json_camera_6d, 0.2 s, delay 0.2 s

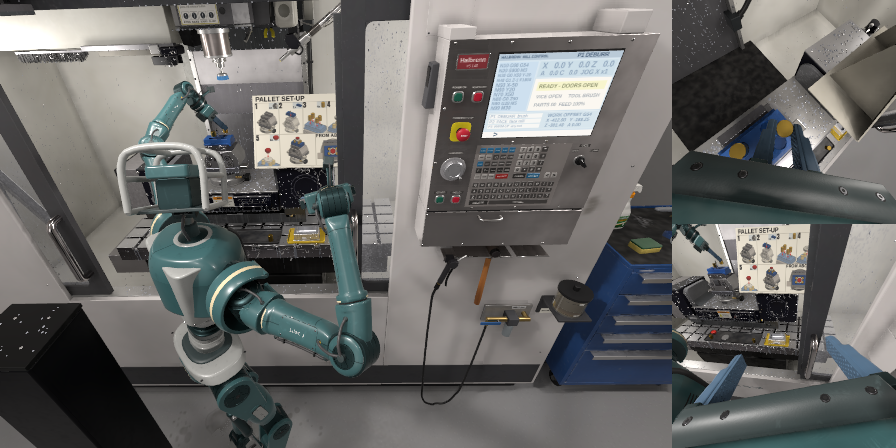R -29 -79 902, -11 -17 98, 96 -28 6, 110. L -497 -430 1474, 50 47 73, 60 42 -68, 21. Base. Camera 1886, -3 -83 -55
{"right": {"position": [-0.029, -0.079, 0.902], "rotation": [-0.263, -0.944, -0.196, 0.958, -0.280, 0.059], "gripper": 0.110}, "left": {"position": [-0.497, -0.430, 1.474], "rotation": [0.627, -0.776, 0.072, 0.598, 0.420, -0.682], "gripper": 0.021}, "base": [0.000, 0.000, 0.000]}

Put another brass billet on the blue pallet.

{"right": {"position": [-0.029, -0.079, 0.902], "rotation": [-0.263, -0.944, -0.196, 0.958, -0.280, 0.060], "gripper": 0.110}, "left": {"position": [-0.511, -0.432, 1.498], "rotation": [0.625, -0.777, 0.069, 0.602, 0.424, -0.677], "gripper": 0.000}, "base": [0.000, 0.000, 0.000]}
